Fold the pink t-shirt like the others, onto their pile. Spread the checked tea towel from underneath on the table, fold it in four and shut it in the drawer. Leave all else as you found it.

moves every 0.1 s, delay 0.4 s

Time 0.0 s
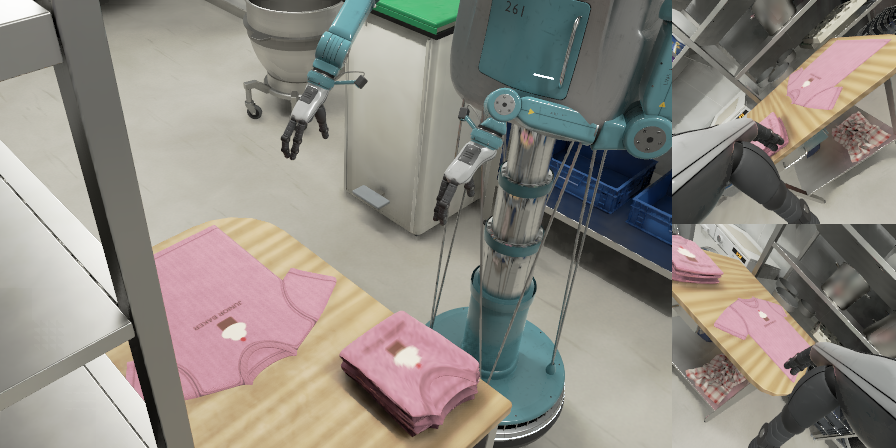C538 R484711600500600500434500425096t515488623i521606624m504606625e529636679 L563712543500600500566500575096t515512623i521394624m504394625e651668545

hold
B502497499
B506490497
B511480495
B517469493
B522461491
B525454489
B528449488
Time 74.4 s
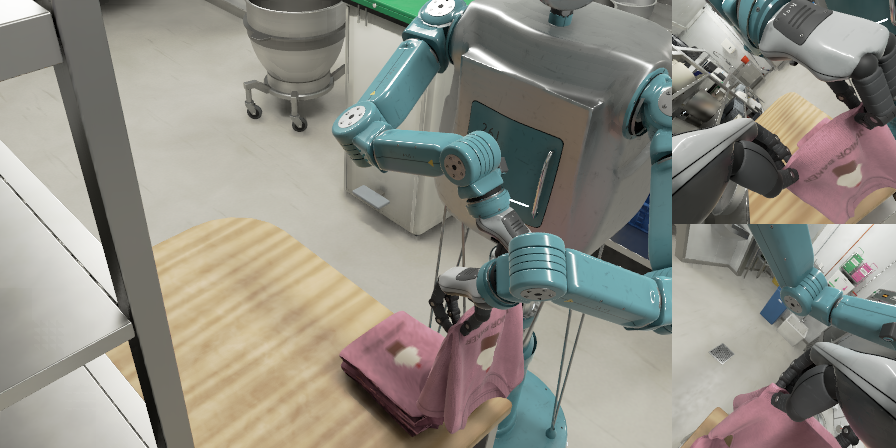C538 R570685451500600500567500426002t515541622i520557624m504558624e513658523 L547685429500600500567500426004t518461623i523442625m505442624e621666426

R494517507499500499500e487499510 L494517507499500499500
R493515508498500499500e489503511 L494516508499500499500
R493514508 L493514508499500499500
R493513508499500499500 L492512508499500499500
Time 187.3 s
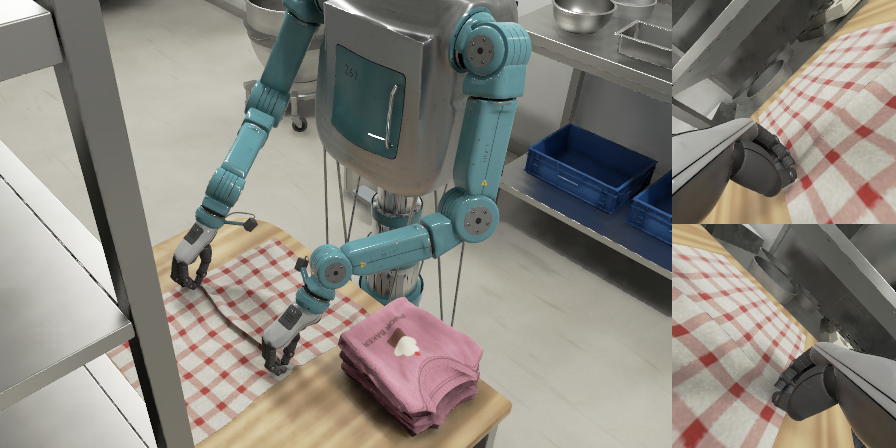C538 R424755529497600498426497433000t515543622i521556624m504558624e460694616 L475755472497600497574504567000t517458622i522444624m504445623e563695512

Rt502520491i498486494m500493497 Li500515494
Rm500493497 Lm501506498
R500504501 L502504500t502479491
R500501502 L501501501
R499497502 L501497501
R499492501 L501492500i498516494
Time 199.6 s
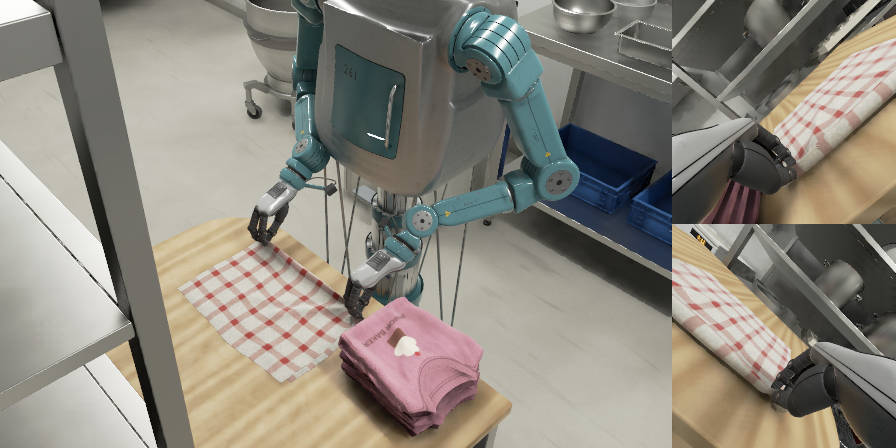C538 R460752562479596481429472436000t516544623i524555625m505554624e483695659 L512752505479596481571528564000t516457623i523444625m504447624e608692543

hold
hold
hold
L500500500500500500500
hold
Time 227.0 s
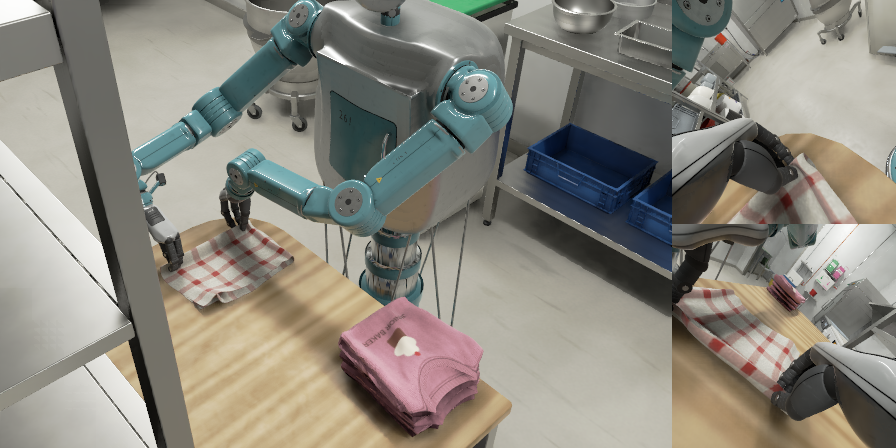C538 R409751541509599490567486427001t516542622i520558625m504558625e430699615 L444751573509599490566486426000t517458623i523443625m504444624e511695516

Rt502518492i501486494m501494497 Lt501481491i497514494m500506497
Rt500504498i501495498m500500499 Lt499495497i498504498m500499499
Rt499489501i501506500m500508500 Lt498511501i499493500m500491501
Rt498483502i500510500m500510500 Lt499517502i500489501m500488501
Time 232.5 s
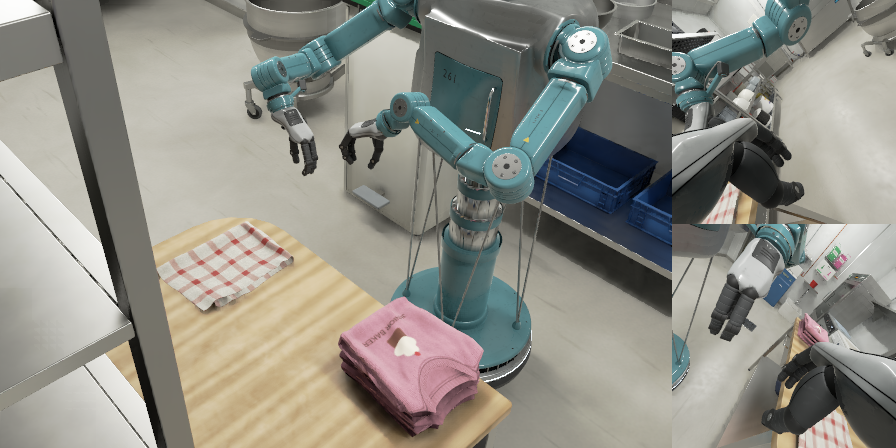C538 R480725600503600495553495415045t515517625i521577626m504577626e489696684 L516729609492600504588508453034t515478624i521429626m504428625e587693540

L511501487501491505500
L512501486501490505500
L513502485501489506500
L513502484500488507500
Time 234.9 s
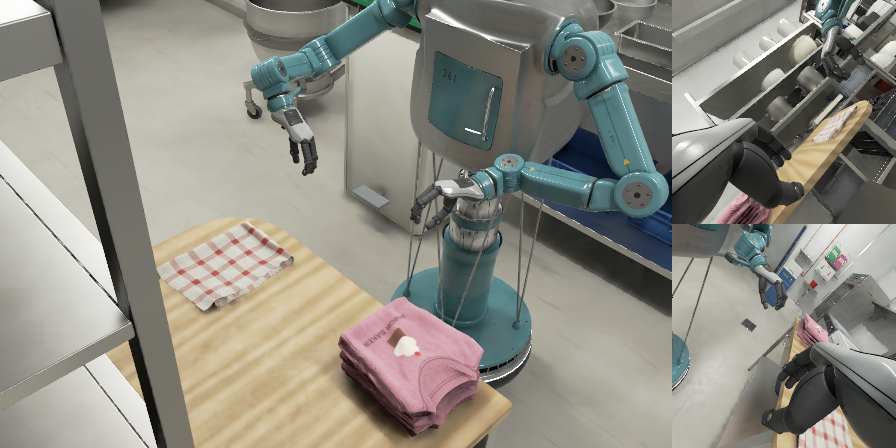C538 R480725600503600495553494415045t515517625i521577626m504577626e489696684 L550735555439573469567568529034t515478624i521428626m504428625e657701539

L514506467494493511500
L513505467494493510500
L512505469495494509500
L511505471496494508500
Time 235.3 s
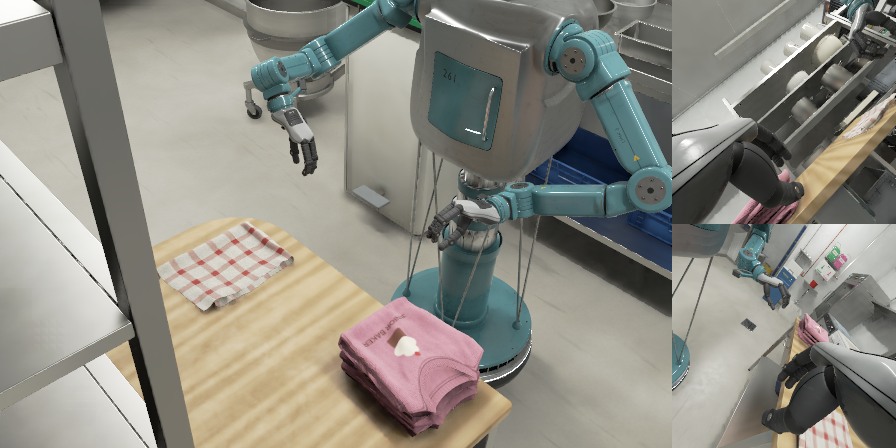C538 R480725600503600495553495415045t515517625i521577626m504577626e489696684 L557736540432558455551581528034t515478624i521428626m504428625e662698539

L511504472496494508500
L510504475496495507500
L508504478496495506500
L505502487
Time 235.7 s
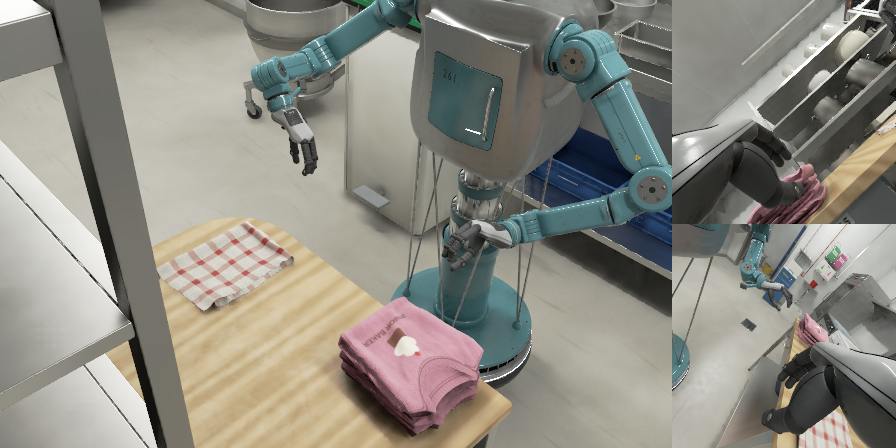C538 R480725600503600495553495415045t515517625i521577626m504577626e489696684 L563738526429543445536590525034t515478624i521428626m504428625e662699539

hold
L500500499
hold
L500500500
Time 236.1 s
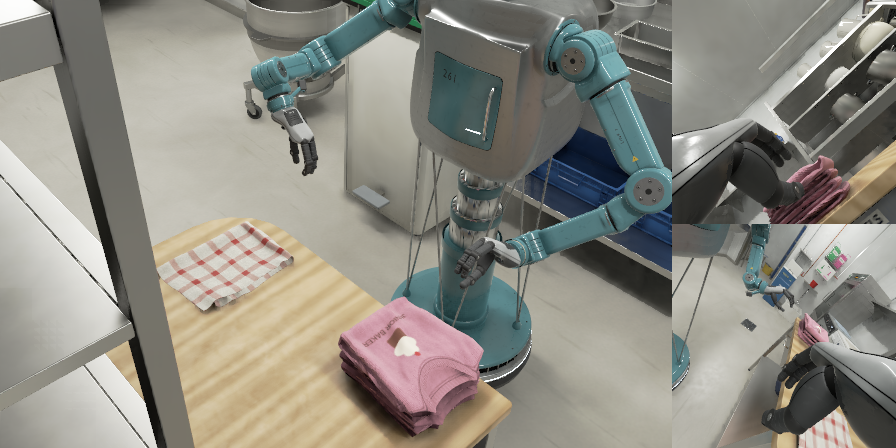C538 R480725600503600495553495415045t515517625i521577626m504577626e489696684 L567739515429532437524595521034t515478624i521428626m504428625e661701540

R500502500 L500502500
R500507500e499506500 L500507500e500507501
R500513500e498513500 L500513500e502515502
R500519500e497519501 L500519500e503521503
R499524500e497522501 L500524500e501524504
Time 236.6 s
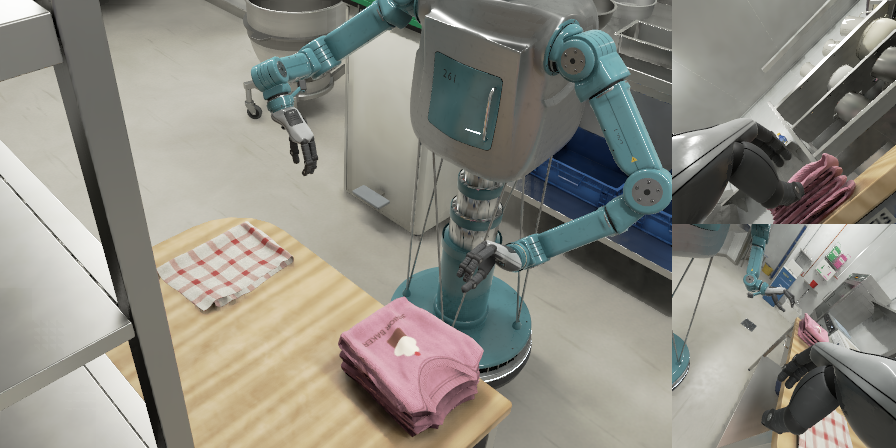C538 R480725600503600495553495415045t515517625i521577626m504577626e489696684 L567739514430531436523595521034t515478624i521428626m504428625e660701540

R500527500e498523501 L500527500e499526504
R500524500e497522501 L500525500e500524503
R500521500500500499500e496521500 L500521500e500522501
R500521500e496521500 L500521501e501521500
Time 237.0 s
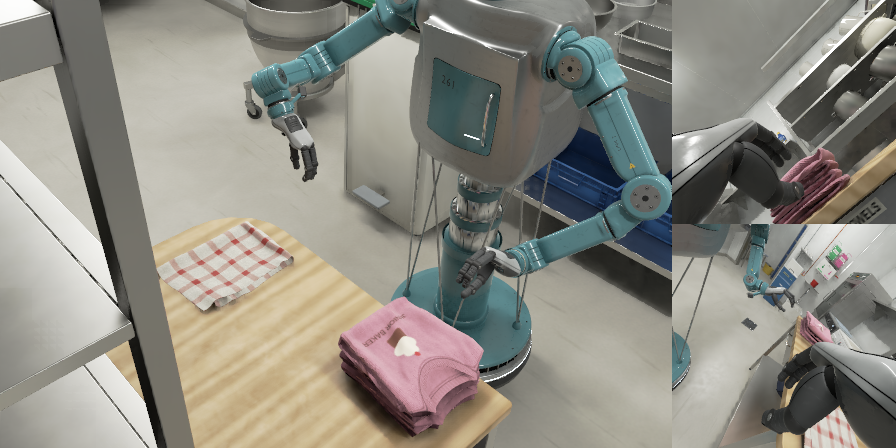C538 R480731600503600496553495415045t515517625i521577626m504577626e489701685 L567745514430532436523595521034t515478624i521428626m504428625e661706541

R500521500e496521500 L500521500e500521499
R500521500e496521501 L500521500e500521499
R500521500e496521501 L500521499e500521499
R500521500e496521501 L500521500e500521499
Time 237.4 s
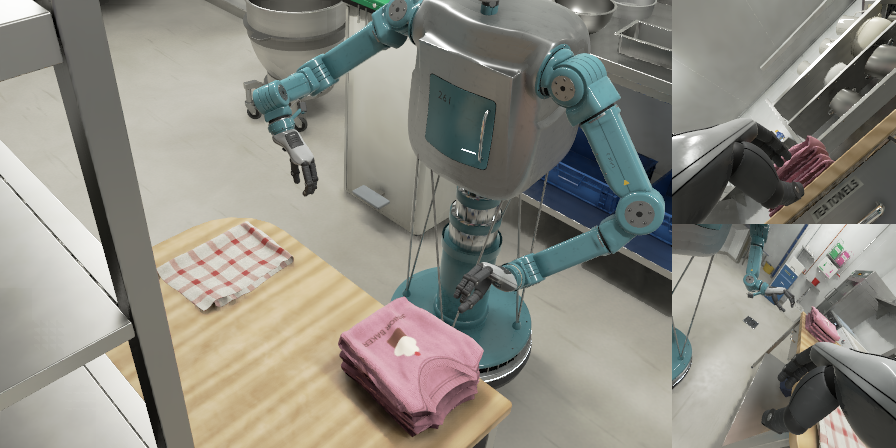C538 R480741600504600496553494415045t515517625i521577626m504577626e488711685 L567756514430532436523595521034t515478624i521428626m504428625e661717542

R500520500e496521501 L500520500e501520499
R500520500e495521501 L500520500e501520499
R500521500e495521501 L500520500e500521499
R500520500e495520501 L500520500e500521499
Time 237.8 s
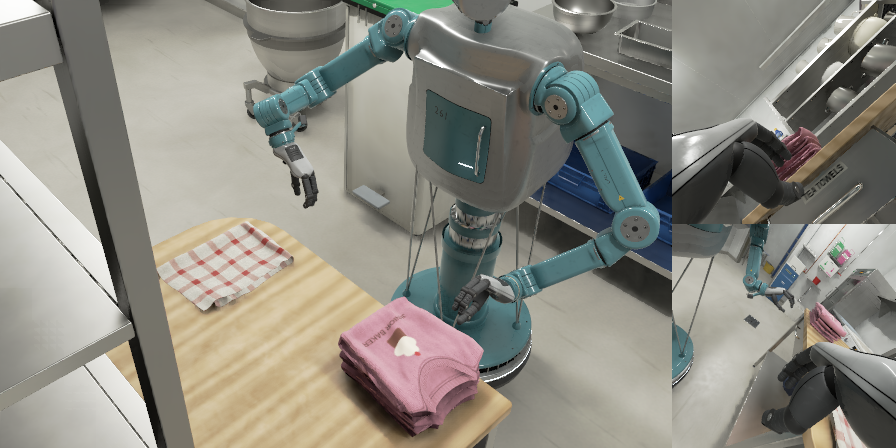C538 R480750600504600496553494415045t515517625i521577626m504577626e486720686 L567765514430532436523595521034t515478624i521428626m504428625e661726542

R500518500e494519502 L500518500e501520499
R500514500500500501500e493518501 L500514500e502518498
R500508500e495511501 L500509500e502512499
L500502500
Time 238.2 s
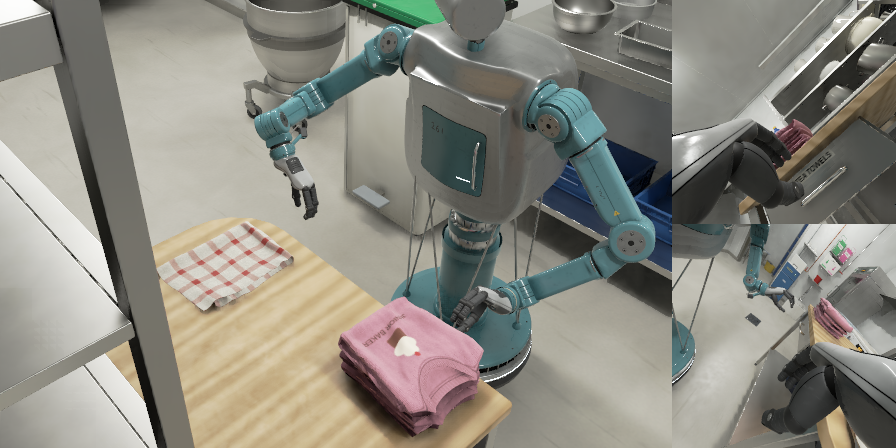C538 R480759600504600496553494415045t515517625i521577626m504577626e484729686 L567774514430532436523595521034t515478624i521428626m504428625e661735542

hold
hold
hold
hold
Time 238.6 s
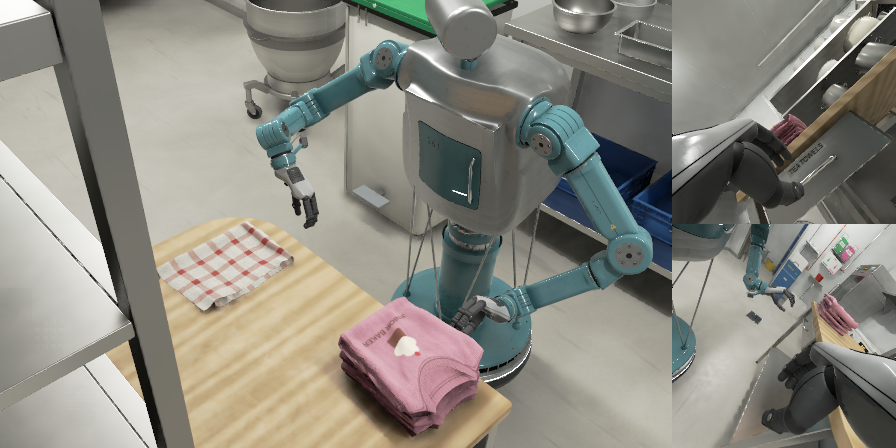C538 R480765600503600496553495415045t515517625i521577626m504577626e482736687 L567780514430532436523595521034t515478624i521428626m504428625e661742541

L494502494498500502500t500499500i500501500m500501500
L488503488497500503500
L483503484497500504500
R500500500 L481504483496500504500
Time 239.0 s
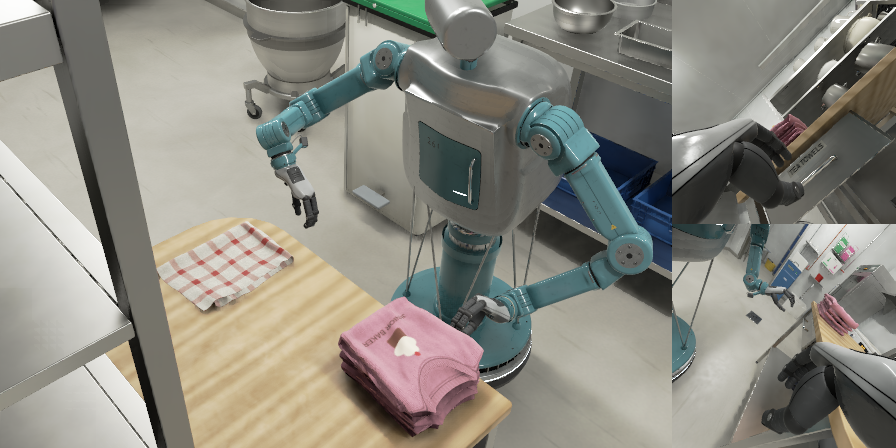C538 R480765600503600496553495415045t515517625i521577626m504577626e482736687 L567779514430531436523595521034t515478624i521428626m504428625e661742541

L480504482496500505500
L481504482496500505500
L483503484497500504500
L486503487497500503500
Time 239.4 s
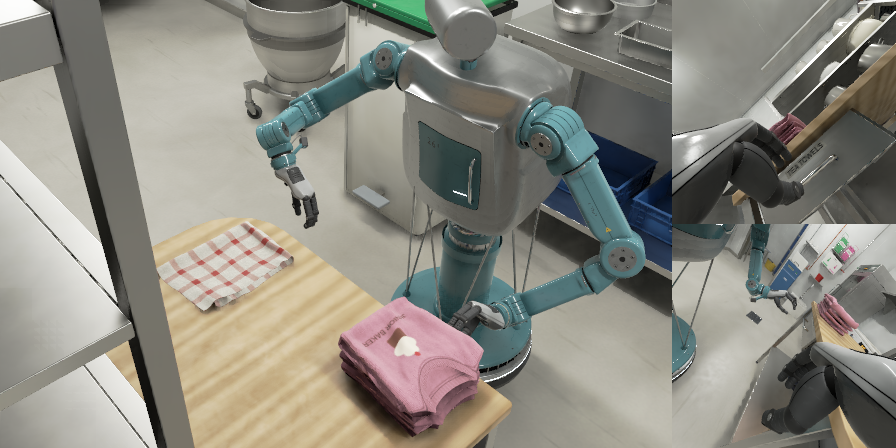C538 R480765600503600496553495415045t515517625i521577626m504577626e482736687 L563780510428526435519596518033t515477624i521429626m504429625e657745541

L491502492
hold
hold
hold
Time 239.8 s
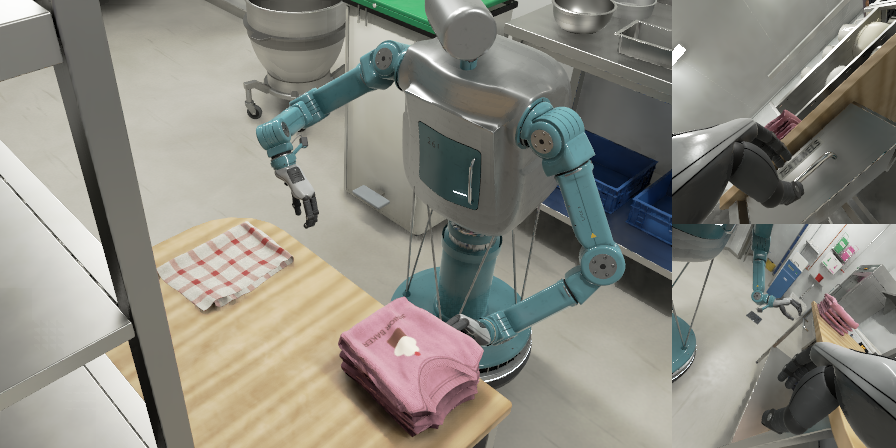C538 R480765600503600496553495415045t515517625i521577626m504577626e482736687 L555781502427517434513599512033t515477624i521429626m504429625e647750541

L499500499
L498500497
L496500496
L496500496
L496500496
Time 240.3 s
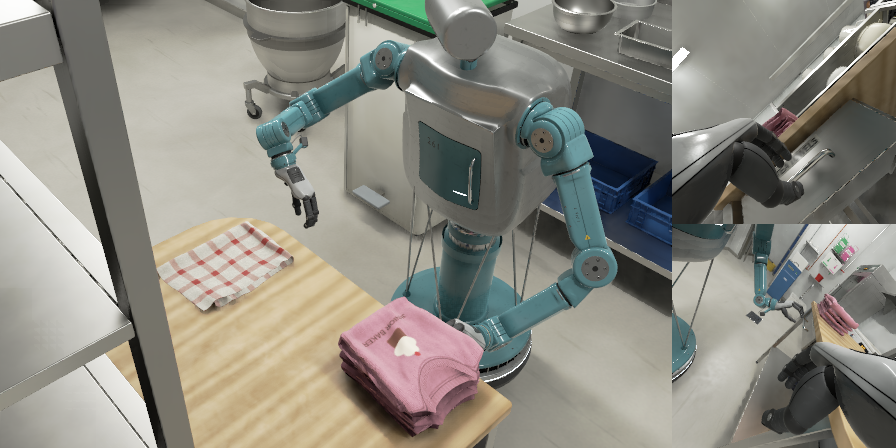C538 R480765600503600496553495415045t515517625i521577626m504577626e482736687 L553782500427515434511599510033t515477624i521429626m504429625e644752540

L496500496
L496500496
L496500496
L495500496
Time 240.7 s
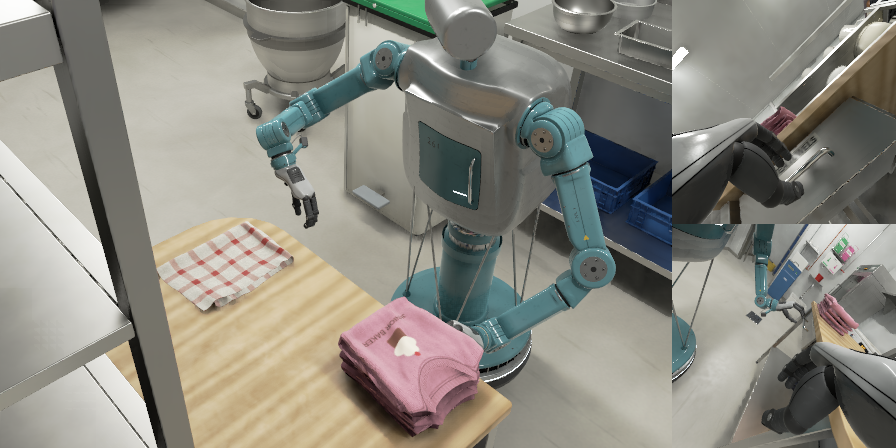C538 R480765600503600496553495415045t515517625i521577626m504577626e482736687 L551781499427515434511599510033t515477624i521429626m504429625e642752540

L495500496
L496500496
L496500496
L496500496
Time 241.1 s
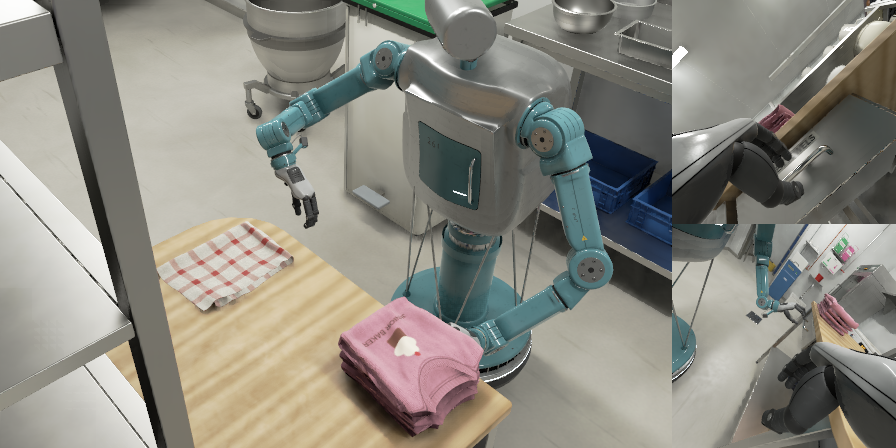C538 R480765600503600496553495415045t515517625i521577626m504577626e482736687 L550781497427515434511599510033t515477624i521429626m504429625e641752540

L495500497
L496500497
L496500496
L496500495
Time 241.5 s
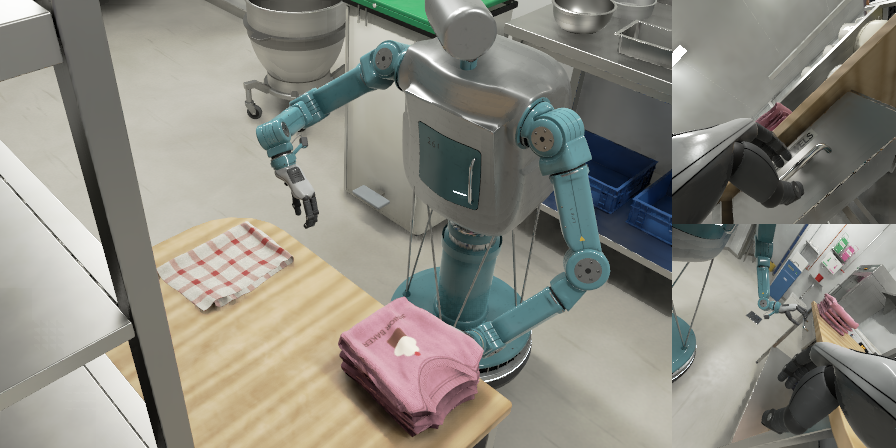C538 R480765600503600496553495415045t515517625i521577626m504577626e482736687 L548781495427515434511599510033t515477624i521429626m504429625e639752539

L495500496
L497500497
hold
L500500500
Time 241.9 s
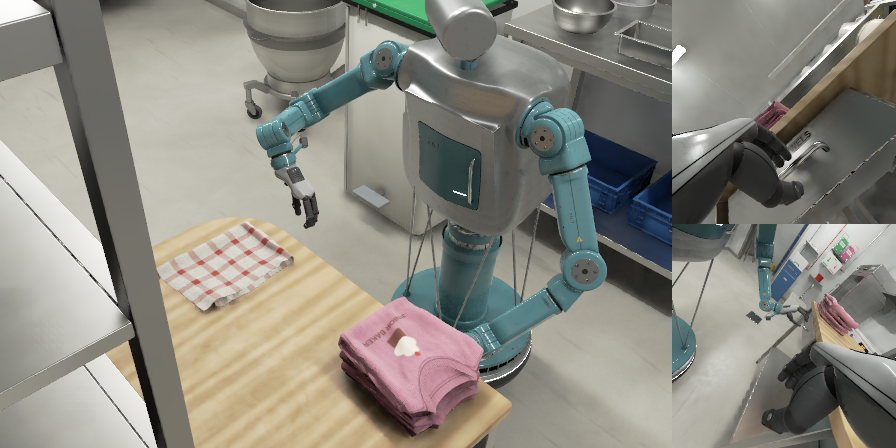C538 R480765600503600496553495415045t515517625i521577626m504577626e482736687 L546781494427515434511599510033t515477624i521429626m504429625e637753539

hold
hold
Lt500497500i500503500m500502500
Lt500495500i500505500m500505500
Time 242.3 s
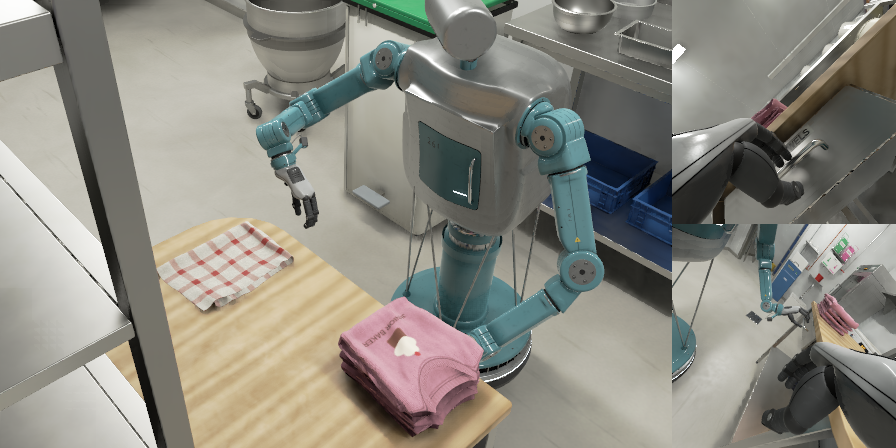C538 R480765600503600496553495415045t515517625i521577626m504577626e482736687 L544781492427515434511599510033t515477624i521429626m504429625e636753538

Lt500495500i500506500
Lt500495500i500506500m500505500
Lt500496500i500506500m500505500
Lt500496500i500506500m500505500
Lt500496500i500506500m500505500
Lt500496500i500506500m500505500
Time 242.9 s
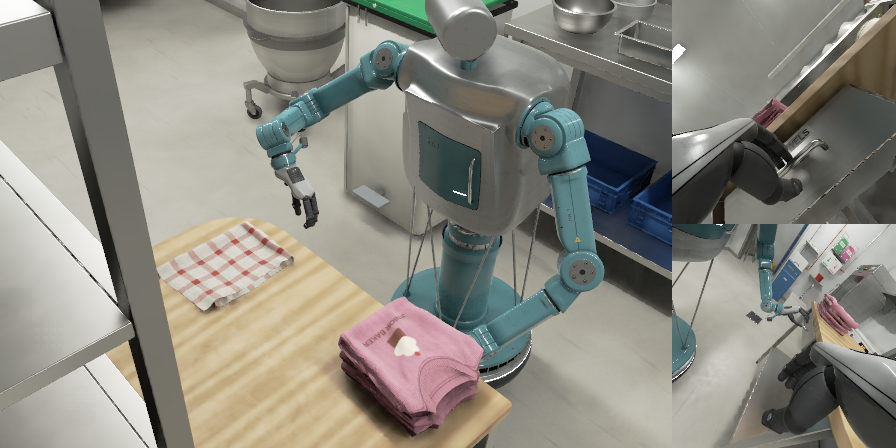C538 R480765600503600496553495415045t515517625i521577626m504577626e482736687 L545781492427515434511599510023t515473624i521434626m504434625e636753538

Lt500496500i500506500m500505500
Lt500495500i500506500m500505500
Lt500495500i500501499m500505500
Lt500495500m500505500
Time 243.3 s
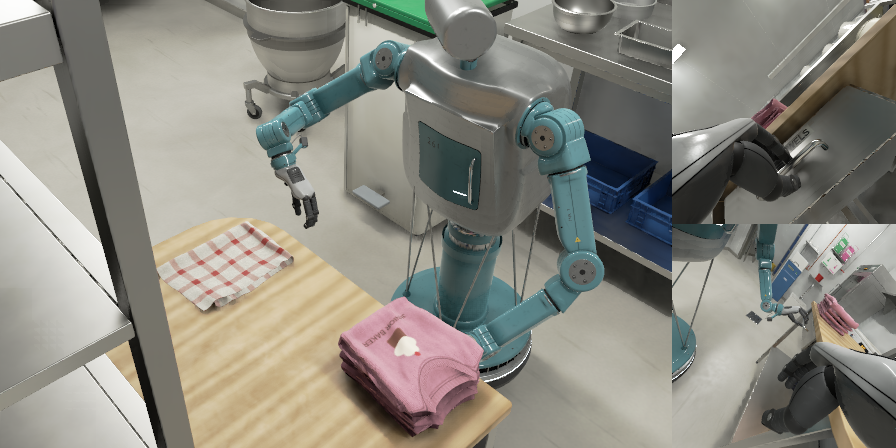C538 R480765600503600496553495415045t515517625i521577626m504577626e482736687 L545781492427515434511599510012t515468624i521441626m504440625e636753538

Lt500495500m500500499
Lt500495500
Lt500491497i499508498m500505498
Lt502483492i499515494m500510496
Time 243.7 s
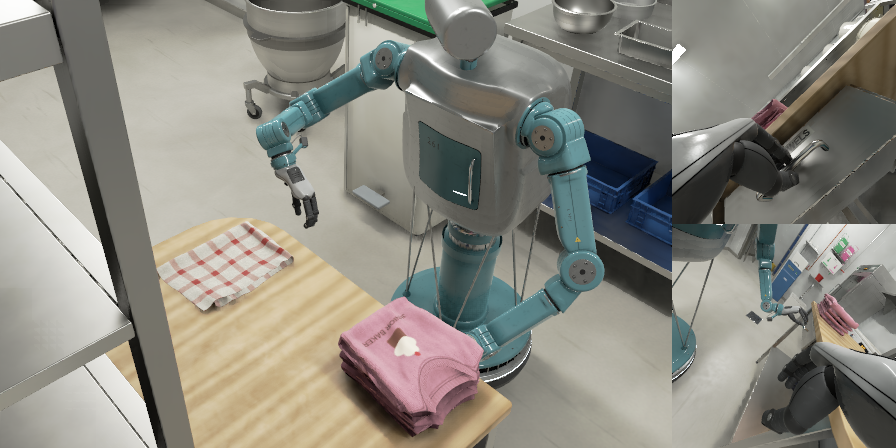C538 R480765600503600496553495415045t515517625i521577626m504577626e482736687 L544781492427515434511599510003t515463625i521444626m504444626e636753538

Lt503475488i499520492m501513495
Lt503476488i499518492m501510495
hold
hold
L500499502500500500500t502479490i493511495m500504498
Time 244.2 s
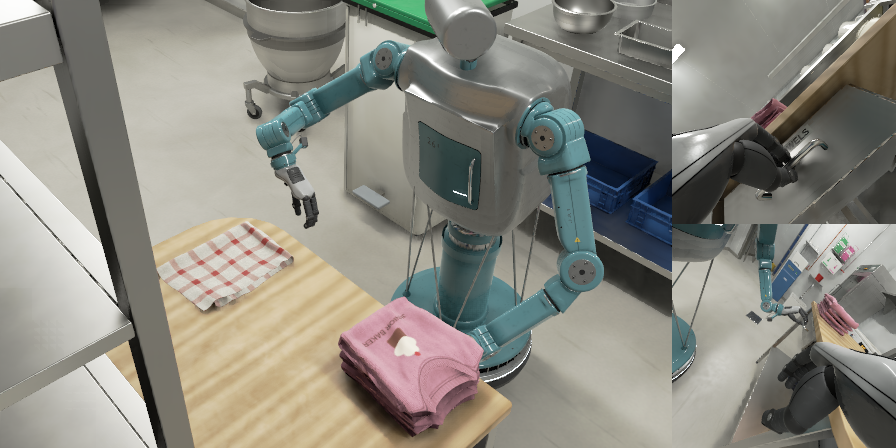C538 R480765600503600496553495415045t515517625i521577626m504577626e482736687 L544781492427515434512599510000t515459624i521445625m504446625e636753538

L502499503
L505499506
L508499507t503479490i495513494
L509498508
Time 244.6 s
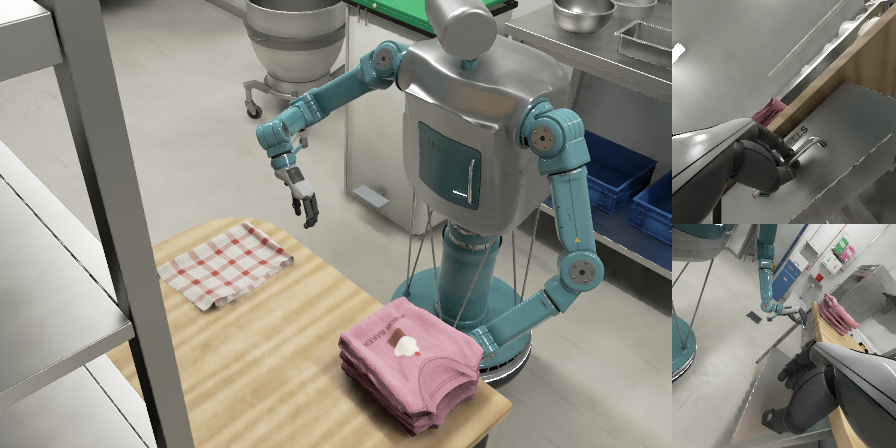C538 R480765600503600496553495415045t515517625i521577626m504577626e482736687 L545782492427516434511599511000t516456623i527450624m505452623e636753538

L509498508
L510498508i499515493
L511498509
L512498510
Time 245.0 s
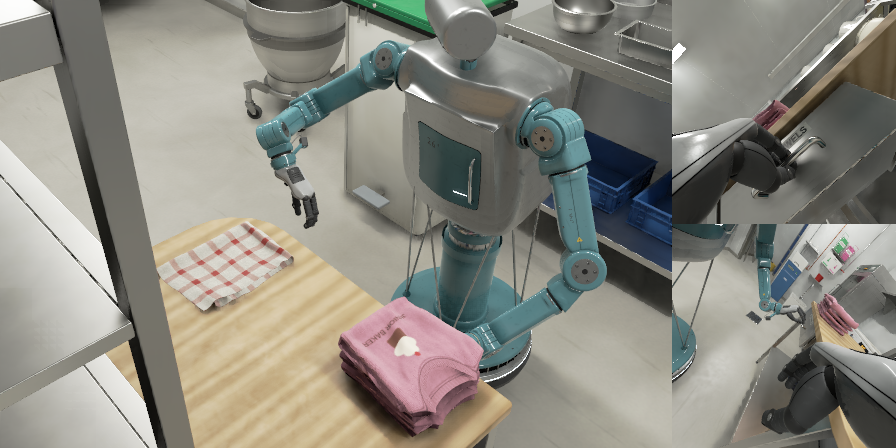C538 R480765600503600496553495415045t515517625i521577626m504577626e482736687 L546782494427516434512599511000t515455622i521448624m504452623e637753539

L512498510
L512498510
L512498511
L513498511
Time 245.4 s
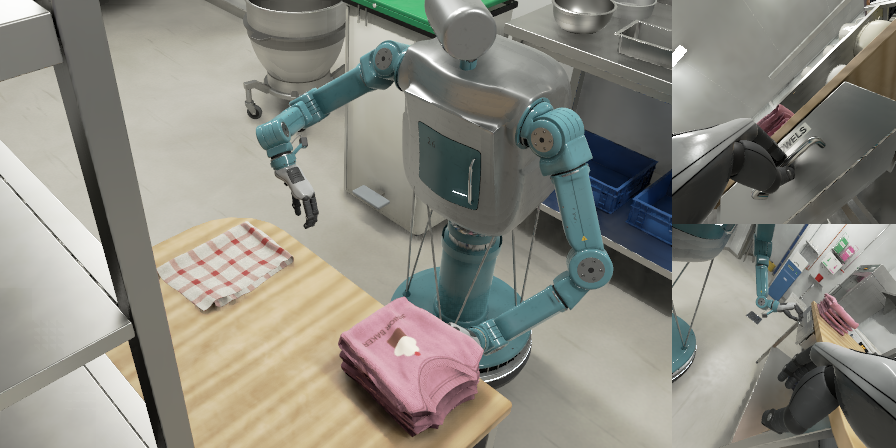C538 R480765600503600496553495415045t515517625i521577626m504577626e482736687 L550782498427516434512599511000t514456623i517448624m504452623e641752540

L514498511
L514498511
L513498512
L513498512
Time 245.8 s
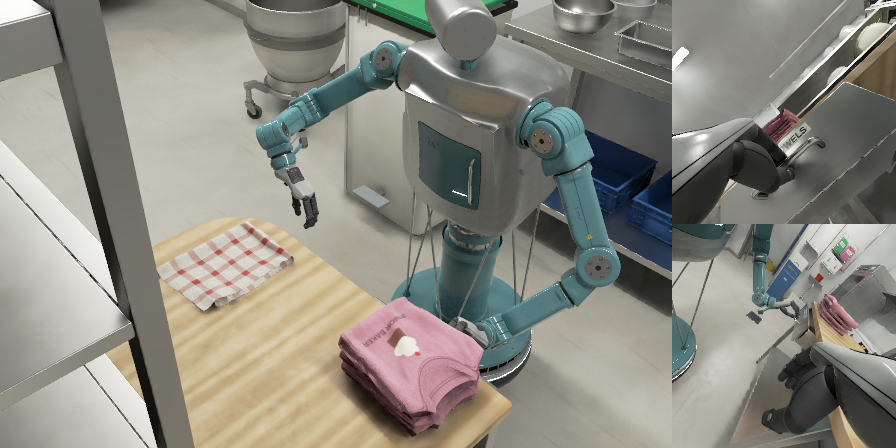C538 R480765600503600496553495415045t515517625i521577626m504577626e482736687 L555782502427516434512599511000t514456623i517448624m504452623e646751541

L513498512
L513498511
L513498511
L513499512
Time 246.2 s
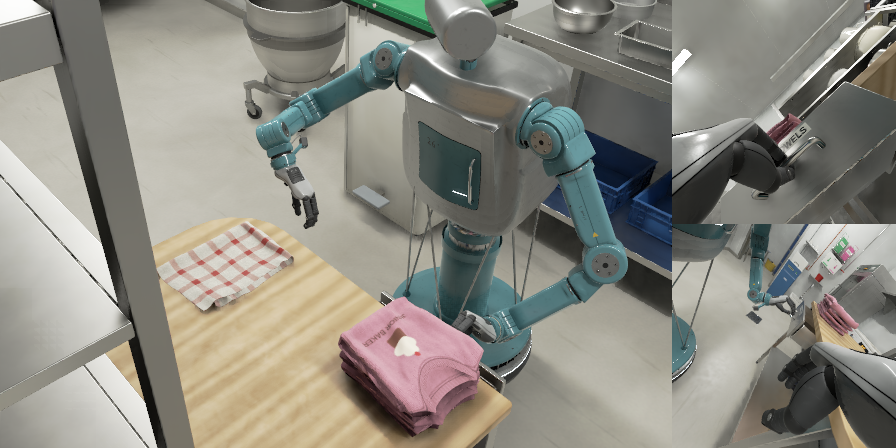C538 R480765600503600496553495415045t515517625i521577626m504577626e482736687 L561782507427516434512599511000t514456623i517448624m504452623e650750542

L513498512
L513498511
L512499510
L512499510
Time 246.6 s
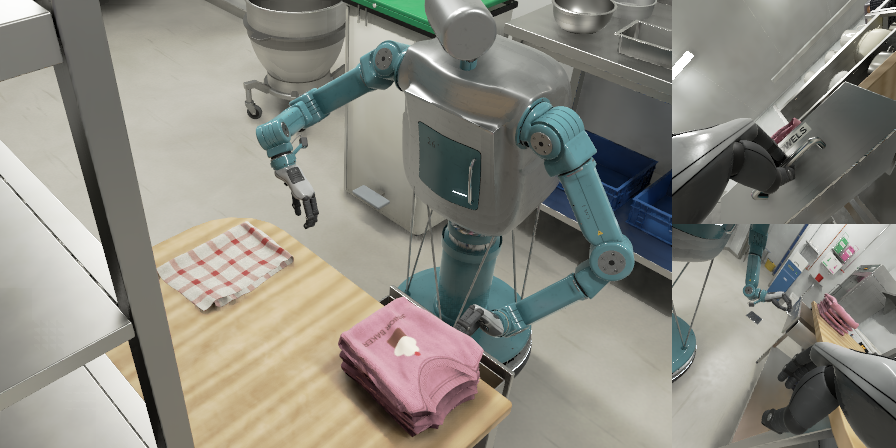C538 R480765600503600496553495415045t515517625i521577626m504577626e482736687 L566782512427516434512599511000t514456623i517448624m504452623e654748543

L511498510
L511498510
L510499509
L509499508
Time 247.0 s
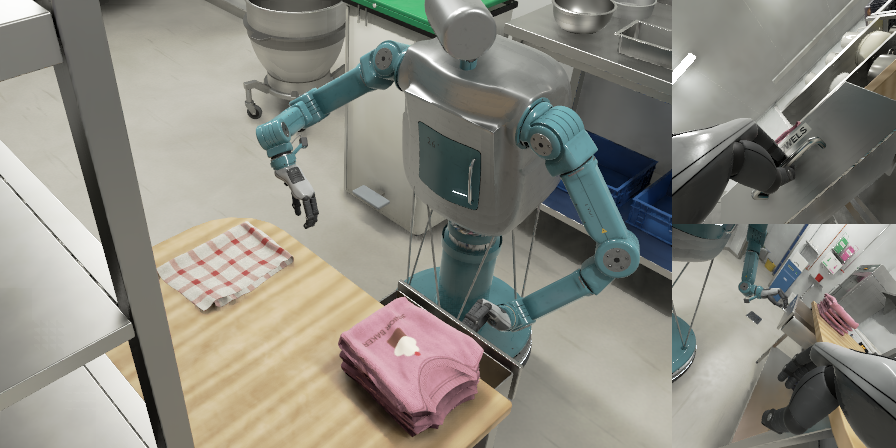C538 R480765600503600496553495415045t515517625i521577626m504577626e482736687 L571782516427516434511599511000t514456623i517449624m504452623e657747545

L508499507
L507499506
L505499505
hold
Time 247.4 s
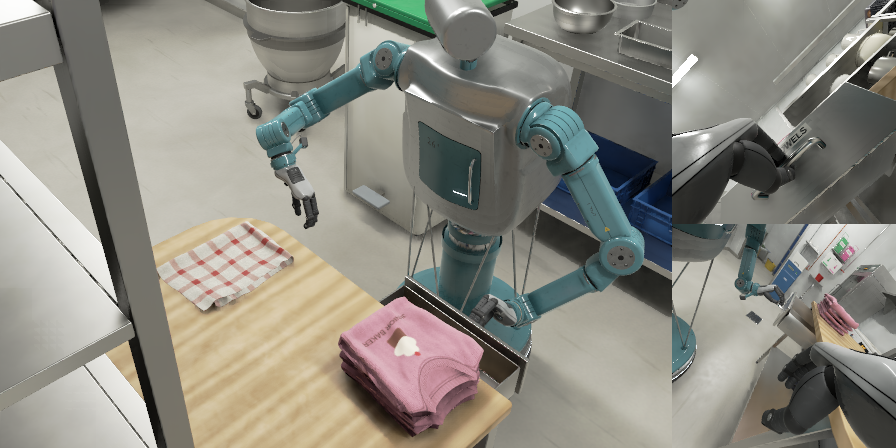C538 R480765600503600496553495415045t515517625i521577626m504577626e482736687 L575782520427515434511599511000t514456623i517449624m504452623e660746546

hold
hold
L502498501
L503498502
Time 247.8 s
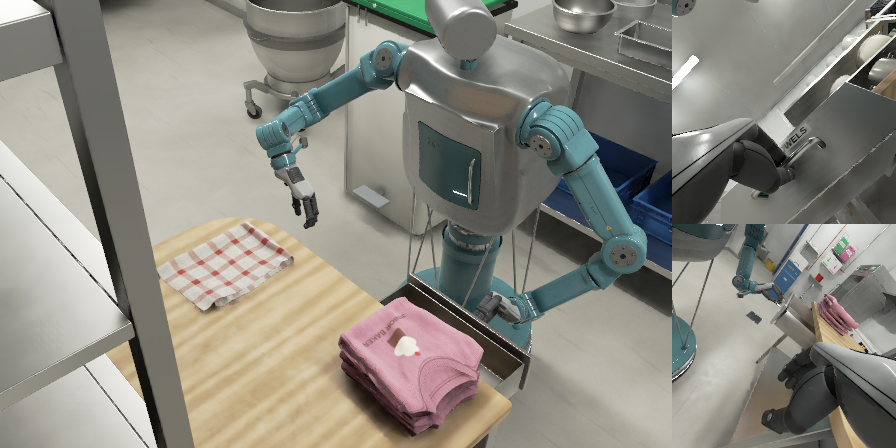C538 R480765600503600496553495415045t515517625i521577626m504577626e482736687 L577782522427515434511599510000t514456623i517449624m504452623e661745547

L504499504
L505499505
L506498505
L506498505
L505499504
L505499504
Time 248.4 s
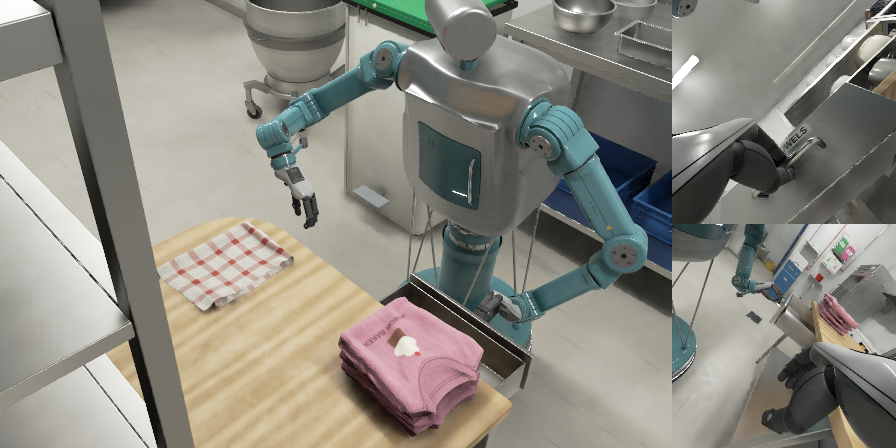C538 R480765600503600496553495415045t515517625i521577626m504577626e482736687 L578782522427516434511599511000t514456623i517449624m504452623e662745547

L505498505
L506498505
L505499505
L505499504
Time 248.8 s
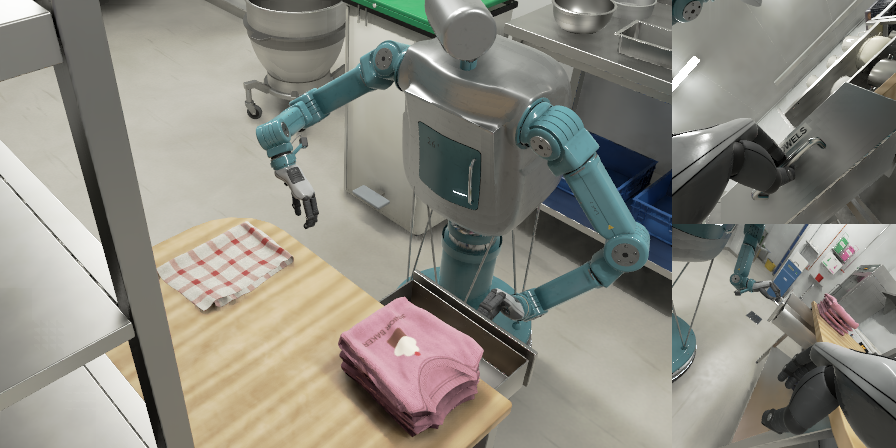C538 R480765600503600496553495415045t515517625i521577626m504577626e482736687 L580782524427515434511599511000t514456623i517449624m504452623e663744547

L505499504
L506498505
L506498505
L505499505
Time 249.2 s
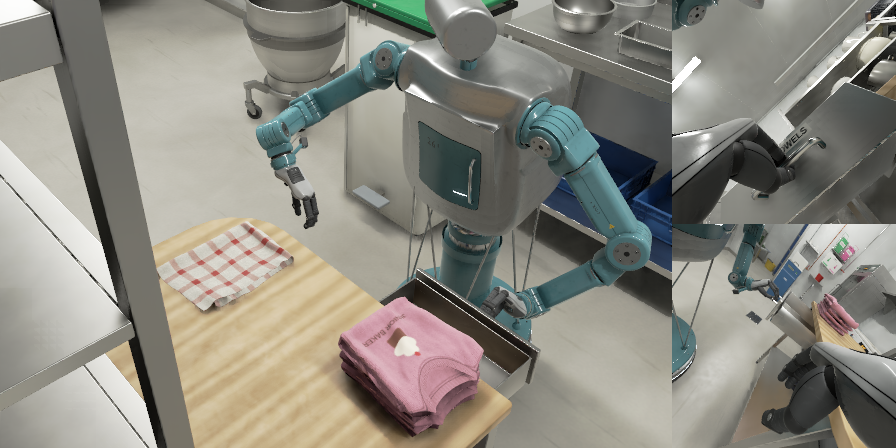C538 R480765600503600496553495415045t515517625i521577626m504577626e482736687 L582782526427515434511599510000t514456623i517449624m504452623e664744548

L505499505
L505498505
L505498505
L505499505
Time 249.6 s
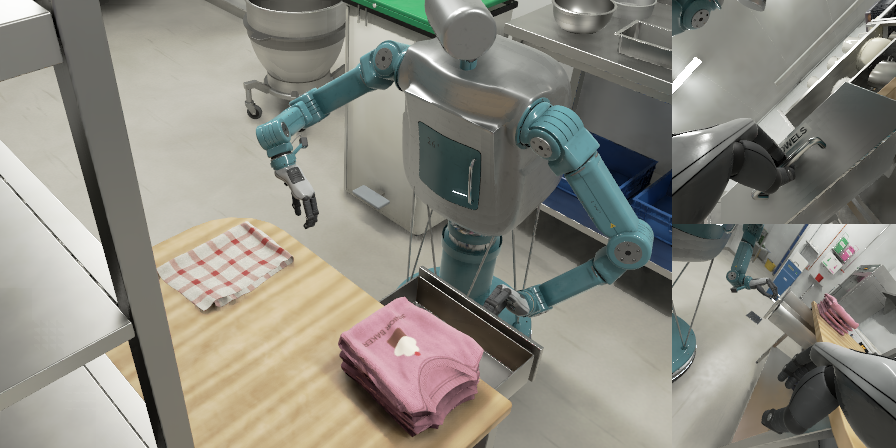C538 R480765600503600496553495415045t515517625i521577626m504577626e482736687 L584782527427516434511599511000t514457623i517449624m504452623e665743549

L505499505
L505498504
L505498504
L505499505
